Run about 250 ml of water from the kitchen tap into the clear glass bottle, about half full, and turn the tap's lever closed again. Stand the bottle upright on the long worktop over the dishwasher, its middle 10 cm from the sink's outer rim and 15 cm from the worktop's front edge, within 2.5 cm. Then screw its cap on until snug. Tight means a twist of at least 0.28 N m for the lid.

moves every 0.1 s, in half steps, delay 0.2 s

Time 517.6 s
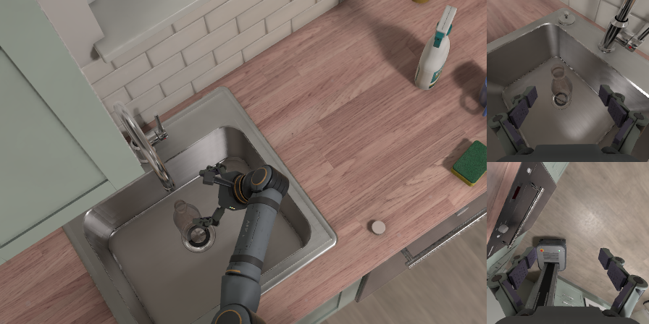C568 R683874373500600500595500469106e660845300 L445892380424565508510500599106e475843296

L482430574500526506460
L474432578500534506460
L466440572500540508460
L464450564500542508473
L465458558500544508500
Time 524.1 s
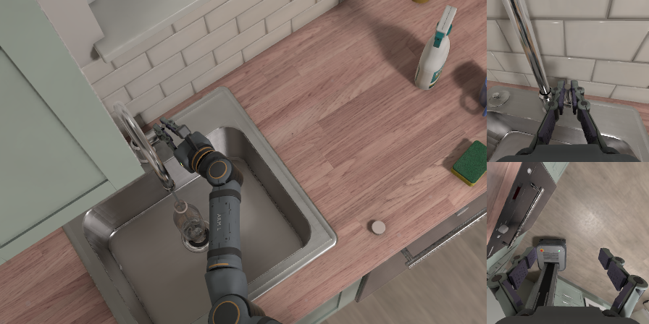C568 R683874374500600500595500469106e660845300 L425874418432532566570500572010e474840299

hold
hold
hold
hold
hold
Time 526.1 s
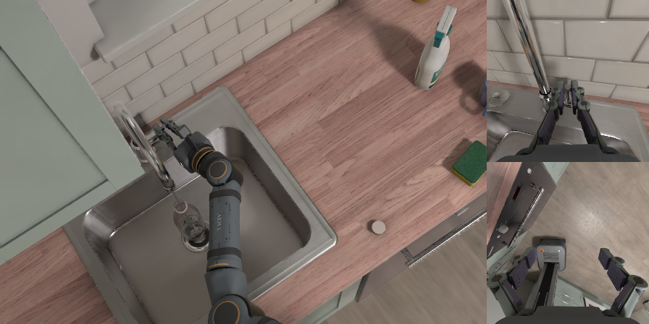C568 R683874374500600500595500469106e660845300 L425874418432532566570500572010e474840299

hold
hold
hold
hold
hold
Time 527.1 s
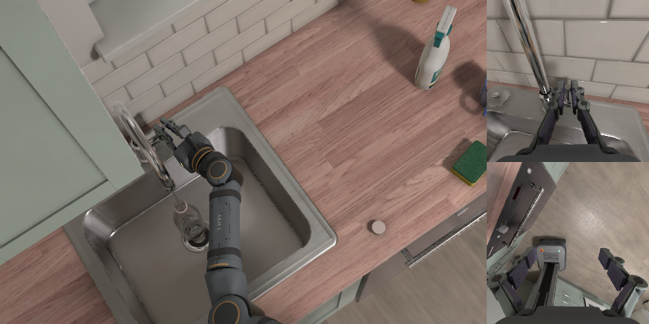C568 R683874374500600500595500469106e660845300 L425874418432532566570500572010e474840299

hold
hold
hold
hold
hold
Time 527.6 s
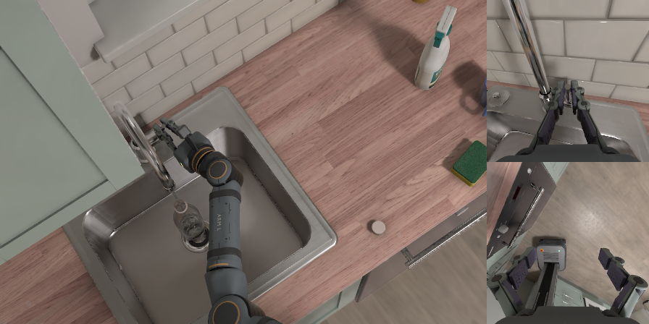C568 R683874374500600500595500469106e660845300 L425874418432532566570500572010e474840299

hold
hold
hold
hold
hold
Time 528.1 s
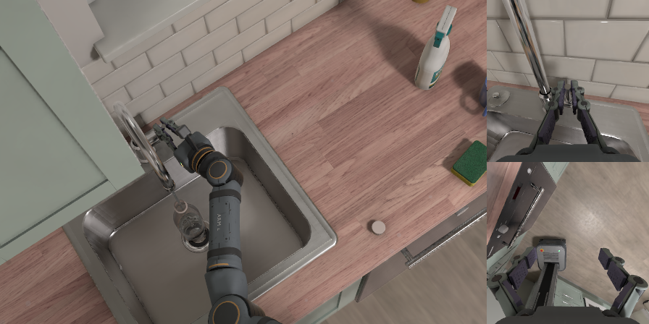C568 R683874374500600500595500469106e660845300 L425874418432532566570500572010e474840299

hold
hold
hold
hold
hold
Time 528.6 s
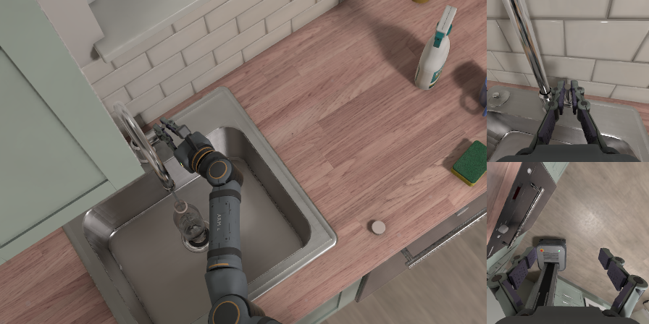C568 R683874374500600500595500469106e660845300 L425874418432532566570500572010e474840299

hold
hold
hold
hold
hold
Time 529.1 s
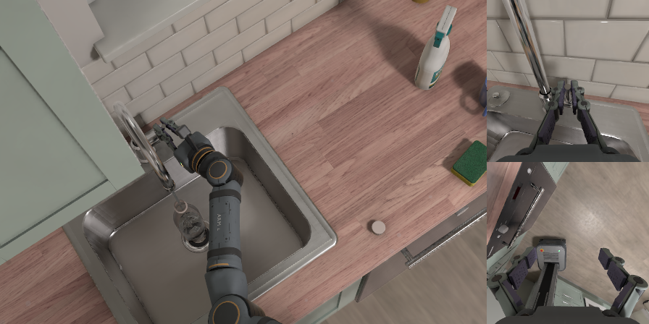C568 R683874374500600500595500469106e660845300 L425874418432532566570500572010e474840299

hold
hold
hold
hold
hold
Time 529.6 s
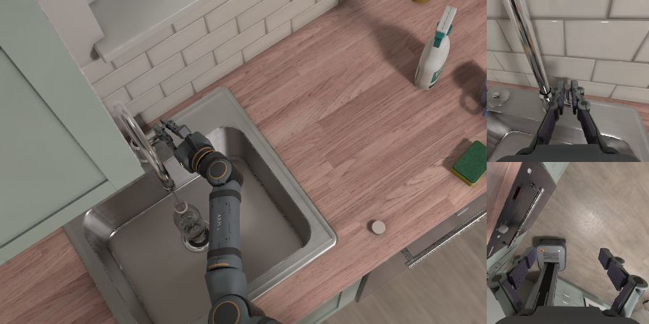C568 R683874374500600500595500469106e660845300 L425874418432532566570500572010e474840299

L510504478
L504498491493498496500
L493492504490498495500
L482488518485498490500
L473484530478498490500
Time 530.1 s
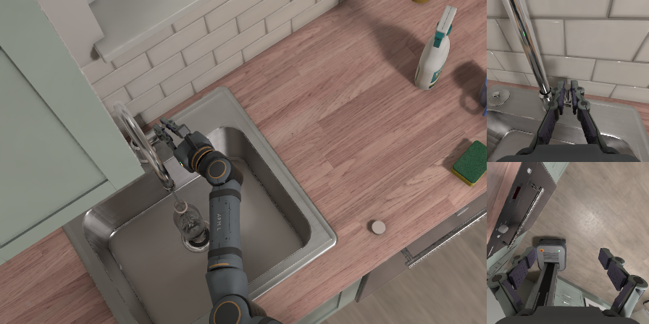C568 R683874373500600500595500469106e660845300 L425874418432534565569500572010e475841300

L466484541476500488500
L462486548479500491500
L465490545486502494500
L471494537491502496500
L480496526
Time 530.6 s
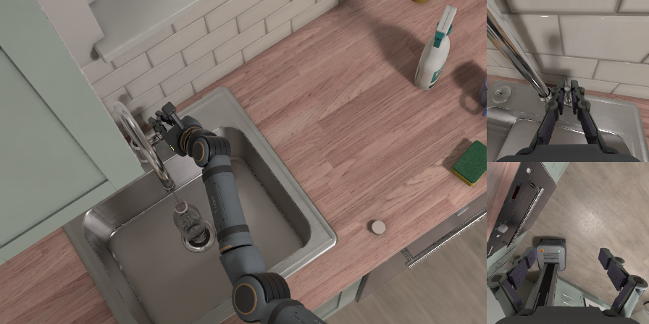C568 R684874373500600500595500469106e660844300 L422873423437554556569505573010e484841313

hold
L488498516
hold
hold
hold
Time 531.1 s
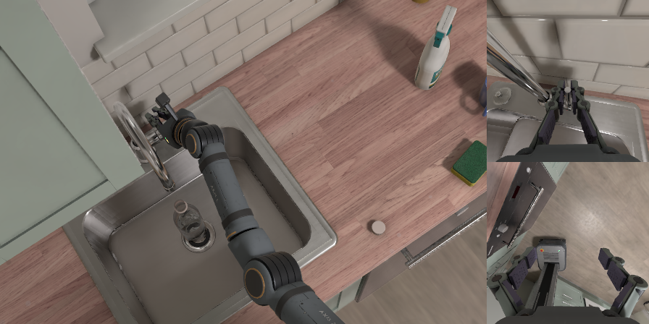C568 R684874372500600500595500469106e660844300 L420873425439558553569507572010e490837322

hold
L485498521
L484498523
hold
hold
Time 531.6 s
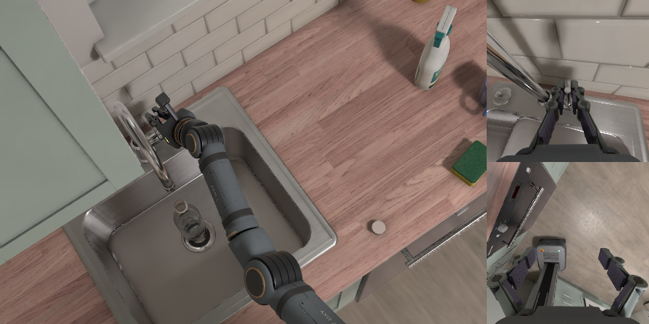C568 R684874372500600500595500469106e660844300 L420873425438558553569507572010e491836324

hold
hold
hold
hold
hold
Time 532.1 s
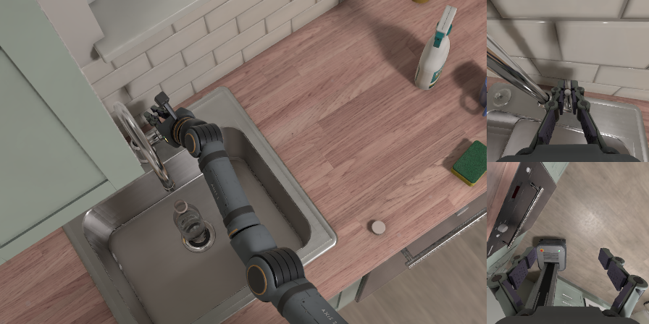C568 R684874372500600500595500469106e660844300 L419873425438558554569507572010e491836324

hold
hold
hold
hold
hold
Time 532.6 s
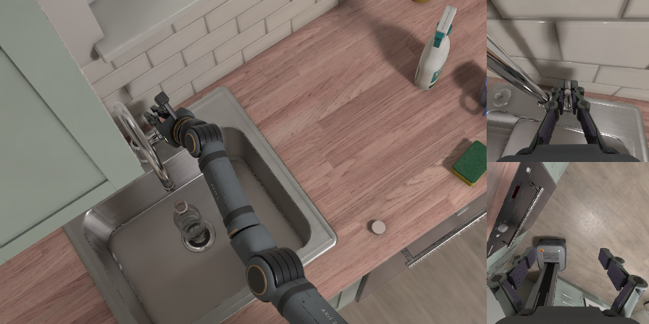C568 R684874372500600500595500469106e660844300 L419873425438558554569507572010e491836324

hold
hold
hold
hold
hold
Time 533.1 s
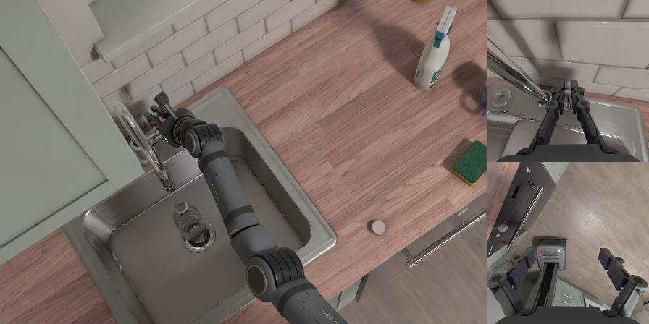C568 R684874372500600500595500469106e660844300 L419873425438558554569507572010e491836324

hold
L491496507505502503520
L495496497
L498498494502502501500
hold
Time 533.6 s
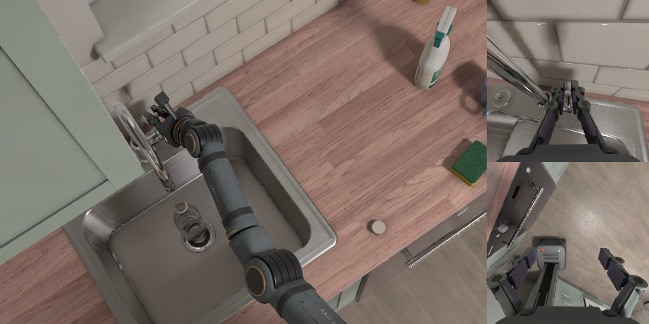C568 R684874373500600500595500469106e660844300 L419872426438556555569506572013e490836323

L507488488
L506488486
hold
hold
L502498501
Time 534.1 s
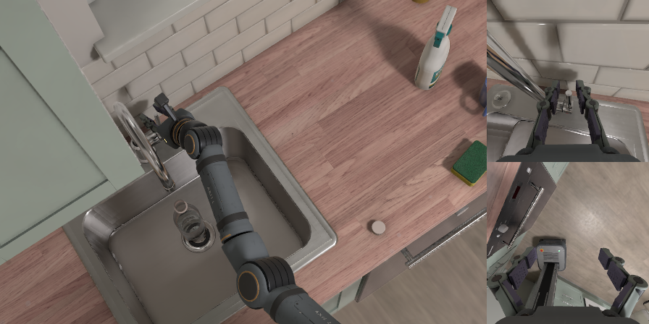C568 R683874373500600500595500469106e660845300 L419872425438556555570506572030e487839319

hold
L503494497
hold
hold
hold
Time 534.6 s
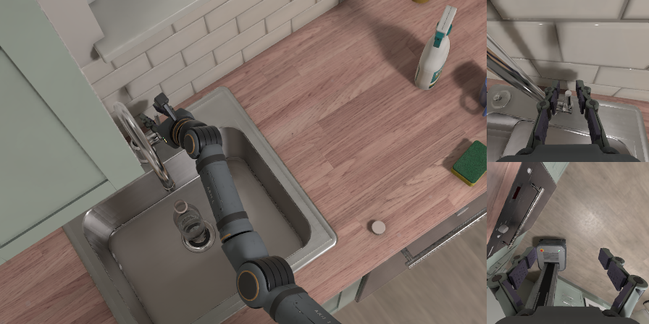C568 R683874373500600500595500469106e660845300 L419873426438556555570506571030e487839319

hold
hold
L514486484500498500540
L527476471500498500540
L546466451500496500540
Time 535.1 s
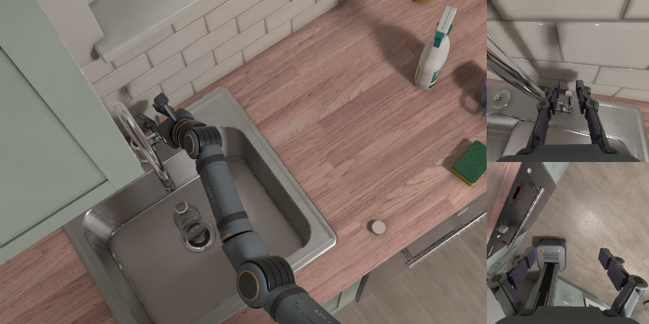C568 R683874373500600500595500469106e660845300 L419873426438556555570506572030e487838319

L559466437501492498540
L563486428501480496540
L556508428500468494540
L549526430500458492537
L542532434500456492500
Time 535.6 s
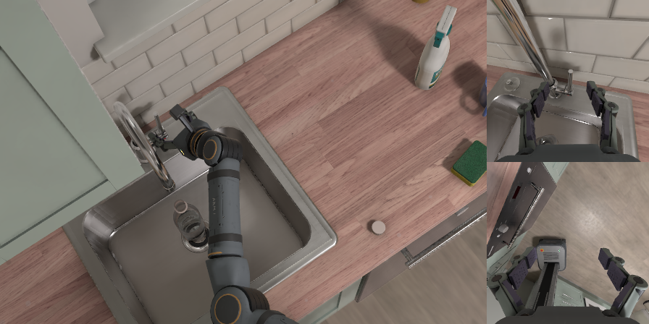C568 R683874373500600500595500469106e660845300 L431869413434557548561504579083e475836304

L540534435500454492500
L537534431500454492500
L537540425502454491500
L535548419502458491500
L527558413500464494500
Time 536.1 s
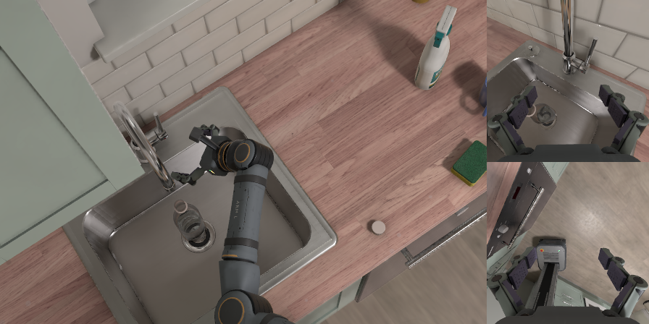C568 R683874373500600500595500469106e660844300 L439876400425561527535501594106e477841303

L519564413499474496500
L512558424499482496500
L506546440499486498500
L504526463
hold
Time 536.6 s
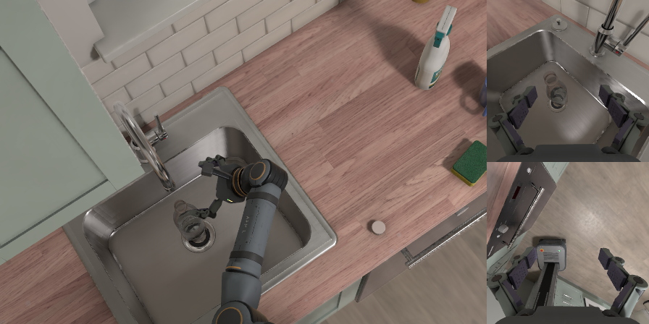C568 R683874373500600500595500469106e660845300 L444890383424564510513500599106e475843297

hold
hold
hold
hold
hold
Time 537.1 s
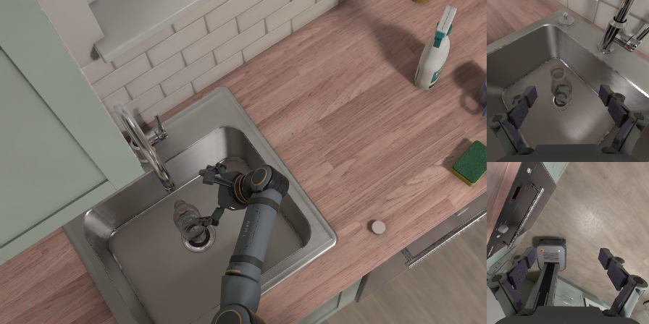C568 R683874373500600500595500469106e660844300 L445892380424564508511500599106e474843296

hold
L501496496
hold
hold
hold
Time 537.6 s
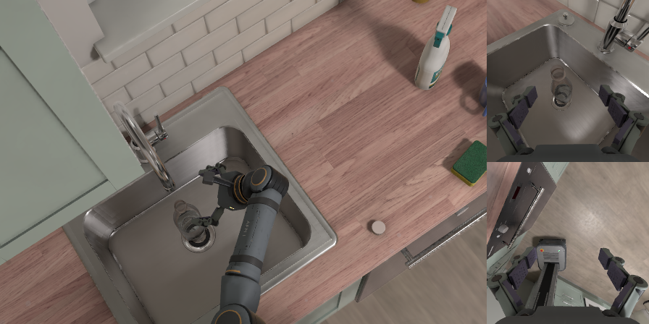C568 R683874373500600500595500469106e660845300 L444892380424564508510500599106e474843296

hold
hold
hold
hold
hold
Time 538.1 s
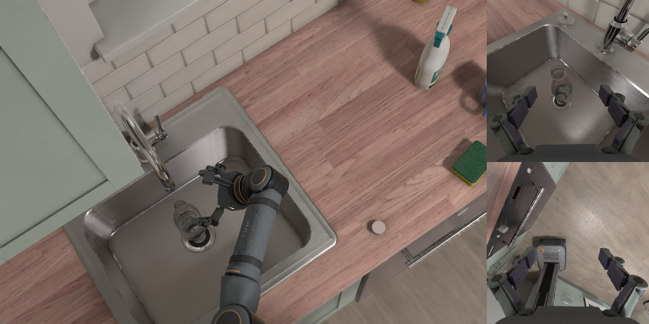C568 R683874373500600500595500469106e660845300 L444892380424564508510500599106e474843296

hold
hold
hold
hold
hold
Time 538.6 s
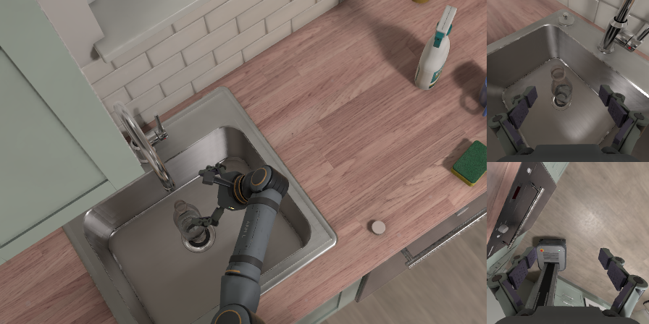C568 R683874373500600500595500469106e660845300 L444892380424564508510500599106e474843296

hold
hold
hold
hold
hold
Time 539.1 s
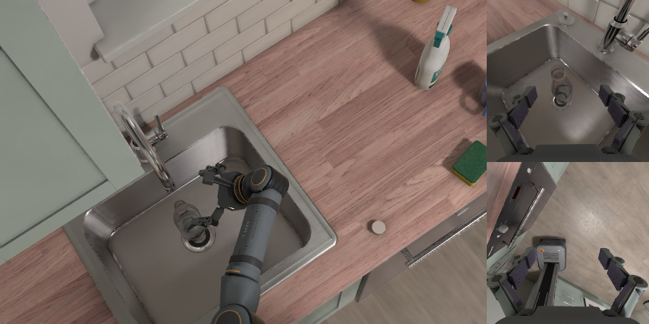C568 R683874373500600500595500469106e660845300 L444892380424564508510500599106e474843296

hold
hold
hold
hold
hold
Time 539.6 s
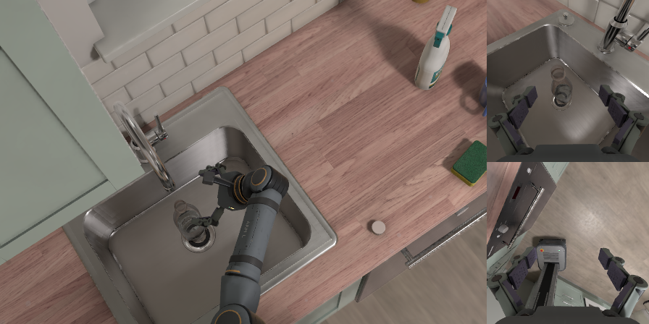C568 R683874373500600500595500469106e660845300 L444892380424564508510500599106e474843296

L496510493
L488528489
L481550483499500498500
L474564480
L467578480
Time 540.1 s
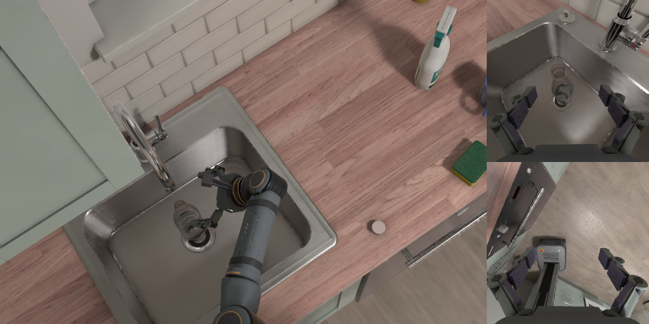C568 R683874373500600500595500469106e660845300 L443897379424564508510500599106e475845295

L466590483
L467590487
L473584491
L477568494
L484552496
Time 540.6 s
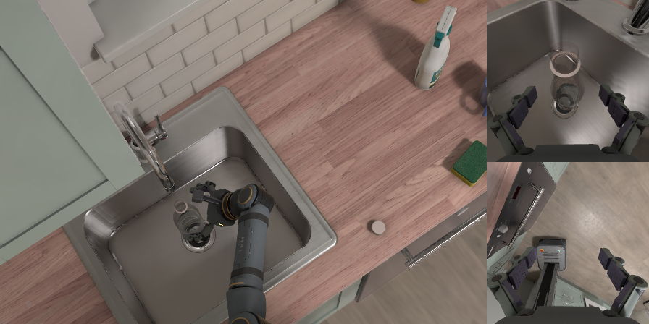C568 R683874373500600500595500469106e660845300 L435915376424565507510501600106e480853294

L491528498
hold
hold
L501496496
hold
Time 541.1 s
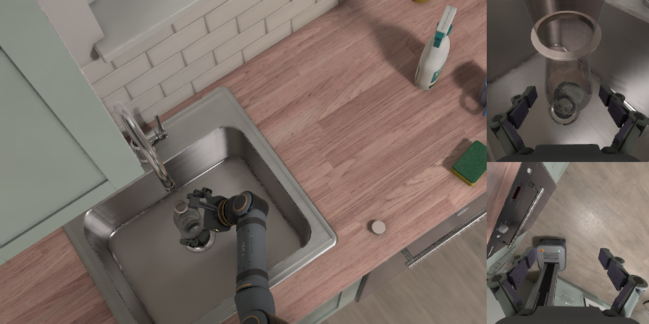C568 R683874373500600500595500469106e660845300 L432924376424565508510500599106e486858296

hold
hold
L501496498500500500460
L501496498500500500460
L501496498500500500460
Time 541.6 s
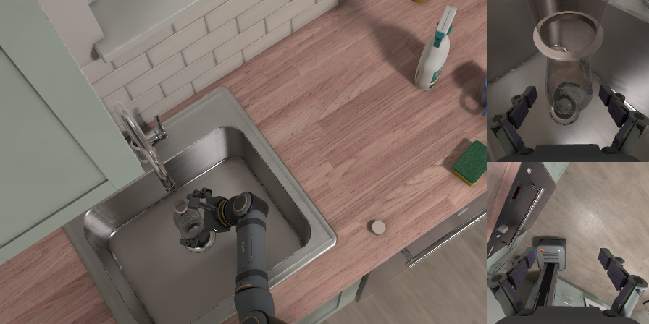C568 R683874373500600500595500469106e660845300 L432924376424565508510500599106e485858295

L501498498500500500460
L501498498500500500460
L501496498500500500460
L501496496500500500490
L501496496500500500490
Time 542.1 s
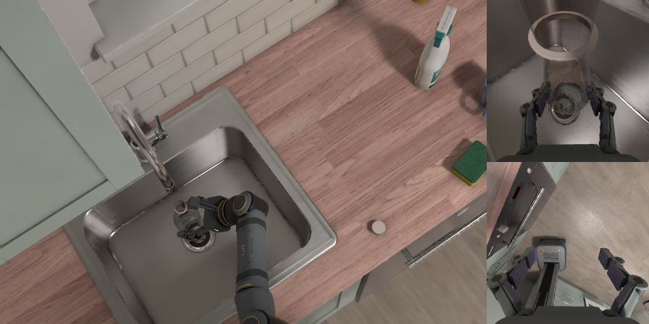C568 R683874373500600500595500469106e660844300 L432924376424565508511500599065e486858296

L501496498500500500490
hold
hold
hold
hold
